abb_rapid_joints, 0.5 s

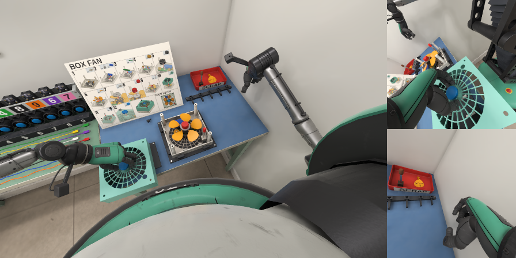R joints 10 33 -6 106 8 -83 47, 491 -364 965, 1 0 -100, 81 -59 0, 20, tips 17 22 106, 17 72 108, 6 43 75, -10 40 66, -21 39 60. L joints 57 74 -96 116 100 -36 -63, 297 190 884, 0 0 -100, -7 100 0, 37, tips 15 -22 124, 24 -74 125, 6 -75 125, -10 -40 63, -21 -40 56. Torso joints 391. Base. Head -15 59. Camera 72 -18 1434, 49 -13 -86, -26 -97 0
T_ROB_R: MoveAbsJ [10.1,32.8,-6.1,105.7,7.9,-83.4,47.1], vmax, fine, tool0;
T_ROB_R: g_MoveTo 20.3;
T_ROB_R: Set_thumb [16.5,22.1,106.5];
T_ROB_R: Set_index [16.7,71.5,107.8];
T_ROB_R: Set_middle [6.4,43.2,74.6];
T_ROB_R: Set_ring [-9.6,40.1,66.0];
T_ROB_R: Set_little [-20.9,39.2,59.8];
T_ROB_L: MoveAbsJ [57.1,73.6,-96.0,115.5,99.9,-35.5,-62.6], vmax, fine, tool0;
T_ROB_L: g_MoveTo 37.4;
T_ROB_L: Set_thumb [15.3,-22.0,123.8];
T_ROB_L: Set_index [24.2,-73.7,125.1];
T_ROB_L: Set_middle [5.5,-75.2,125.0];
T_ROB_L: Set_ring [-9.9,-40.1,62.6];
T_ROB_L: Set_little [-21.0,-39.6,56.2];
Set_torso [391.1];
Set_base [0.0,0.0,0.0];
Set_head [-15.0,58.7];

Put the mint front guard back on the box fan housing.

T_ROB_R: MoveAbsJ [10.0,32.9,-6.0,105.8,7.9,-83.4,47.1], vmax, fine, tool0;
T_ROB_R: Set_thumb [16.4,22.1,106.4];
T_ROB_R: Set_index [16.2,72.0,107.3];
T_ROB_R: Set_middle [6.4,43.2,73.8];
T_ROB_R: Set_ring [-9.7,40.1,65.4];
T_ROB_R: Set_little [-21.5,39.4,59.1];
T_ROB_L: MoveAbsJ [58.6,75.9,-94.7,118.7,99.7,-37.6,-60.6], vmax, fine, tool0;
T_ROB_L: g_MoveTo 22.7;
T_ROB_L: Set_thumb [18.4,-57.1,110.9];
T_ROB_L: Set_index [21.4,-54.5,120.1];
T_ROB_L: Set_middle [6.0,-55.3,118.0];
T_ROB_L: Set_ring [-9.8,-40.9,57.1];
T_ROB_L: Set_little [-21.2,-40.7,52.3];
Set_base [-0.1,0.1,0.0];
